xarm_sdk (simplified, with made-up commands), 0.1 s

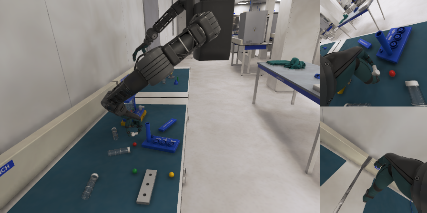R 505 -427 327, 0 0 -100, 100 0 0, 96, tips 15 -12 123, 21 106 124, 4 106 125, -13 107 122. L 392 285 53, 6 4 -100, 73 68 7, 21, tips 15 -22 125, 15 -72 125, 6 -44 64, -10 -41 57. Base. Camera 98 1121 555, 16 -91 -38, -99 -15 -5
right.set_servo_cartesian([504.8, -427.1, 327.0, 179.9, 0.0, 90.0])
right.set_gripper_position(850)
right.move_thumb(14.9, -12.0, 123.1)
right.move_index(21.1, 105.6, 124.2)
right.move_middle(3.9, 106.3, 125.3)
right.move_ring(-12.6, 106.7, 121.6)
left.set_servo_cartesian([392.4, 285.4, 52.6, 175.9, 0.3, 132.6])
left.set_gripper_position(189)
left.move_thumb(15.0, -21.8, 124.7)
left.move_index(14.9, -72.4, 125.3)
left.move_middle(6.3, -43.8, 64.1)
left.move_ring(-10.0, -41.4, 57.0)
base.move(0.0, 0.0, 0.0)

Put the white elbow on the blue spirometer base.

right.set_servo_cartesian([505.0, -427.3, 327.3, 179.9, 0.0, 90.0])
left.set_servo_cartesian([375.4, 280.0, 58.1, 176.6, -13.6, 141.6])
left.set_gripper_position(55)
left.move_thumb(15.8, -33.6, 122.5)
left.move_index(16.2, -60.7, 123.2)
left.move_middle(6.3, -44.8, 63.1)
left.move_ring(-10.0, -42.4, 56.0)
base.move(0.0, -0.2, 0.0)
